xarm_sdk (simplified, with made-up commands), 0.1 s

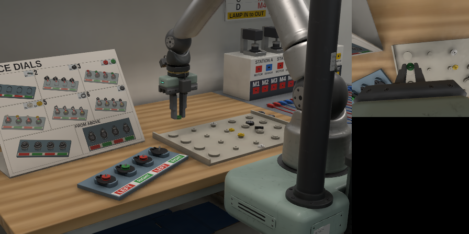R 531 24 81, 0 0 -100, -2 -100 0, 20. Base. Camera -608 863 507, 77 -56 -29, -59 -81 0
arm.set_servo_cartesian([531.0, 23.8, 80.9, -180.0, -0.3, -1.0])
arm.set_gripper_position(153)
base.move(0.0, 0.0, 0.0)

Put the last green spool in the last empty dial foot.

arm.set_servo_cartesian([502.0, 63.6, 89.9, -179.9, -0.1, -1.0])
arm.set_gripper_position(81)
